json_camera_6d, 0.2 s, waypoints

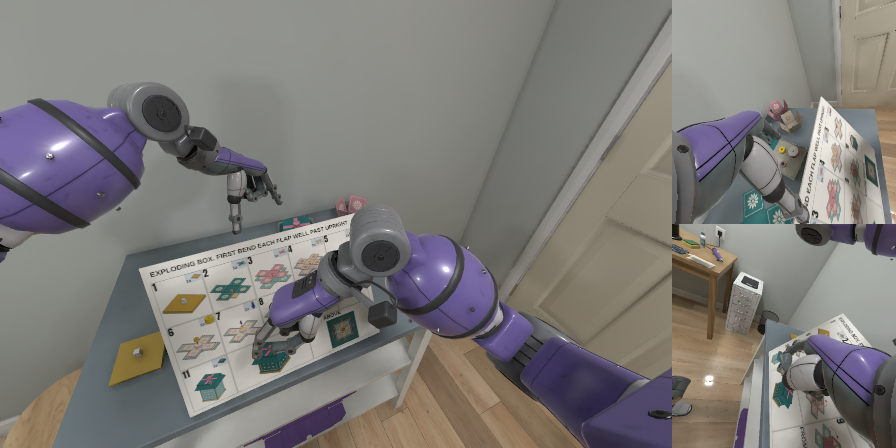R -56 191 382, -1 85 52, -100 -1 0, 0, tips 33 78 95, 29 110 121, 5 40 64, -10 38 59. L -148 -22 474, 14 86 48, -45 49 -75, 72, tips 15 12 123, 16 -106 124, 6 -43 74, -10 -40 66. Base. Camera 576, 0 -80 -60
{"right": {"position": [-0.056, 0.191, 0.382], "rotation": [-0.007, 0.521, -0.853, -1.000, -0.010, 0.001], "gripper": 0.000, "thumb": [0.033, 0.078, 0.095], "index": [0.029, 0.110, 0.121], "middle": [0.005, 0.040, 0.064], "ring": [-0.010, 0.038, 0.059]}, "left": {"position": [-0.148, -0.022, 0.474], "rotation": [0.883, 0.114, -0.456, -0.449, 0.491, -0.747], "gripper": 0.072, "thumb": [0.015, 0.012, 0.123], "index": [0.016, -0.106, 0.124], "middle": [0.006, -0.043, 0.074], "ring": [-0.010, -0.040, 0.066]}, "base": [0.000, 0.000, 0.000]}

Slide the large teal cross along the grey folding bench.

{"right": {"position": [-0.057, 0.191, 0.383], "rotation": [-0.007, 0.526, -0.851, -1.000, -0.006, 0.004], "gripper": 0.000, "thumb": [0.033, 0.078, 0.096], "index": [0.029, 0.110, 0.121], "middle": [0.005, 0.040, 0.064], "ring": [-0.010, 0.037, 0.060]}, "left": {"position": [-0.149, -0.022, 0.474], "rotation": [0.883, 0.117, -0.455, -0.450, 0.492, -0.745], "gripper": 0.071, "thumb": [0.016, 0.012, 0.123], "index": [0.016, -0.106, 0.124], "middle": [0.006, -0.043, 0.074], "ring": [-0.010, -0.040, 0.066]}, "base": [0.012, 0.051, -0.069]}
